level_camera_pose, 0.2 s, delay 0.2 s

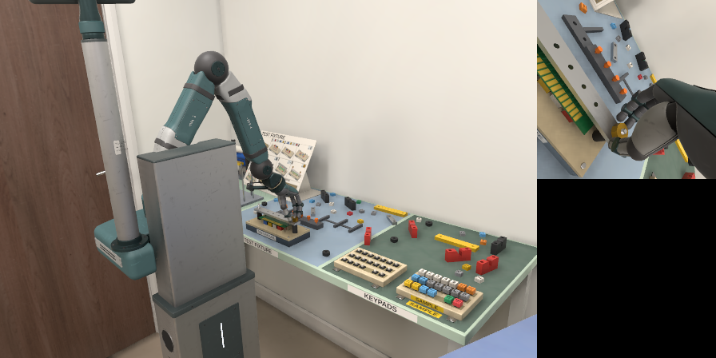R 57 564 1353, 19 97 -16, 65 0 76, 24, tips 15 25 124, 24 65 125, 6 63 125. Base. Camera 1518, -2 30 96, 100 6 0
R514641588519597484565500576024t500500500i500500500m500500500 B500500500

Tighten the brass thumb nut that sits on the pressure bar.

R515641588504600495581500558023t500499500i500493501m500501500
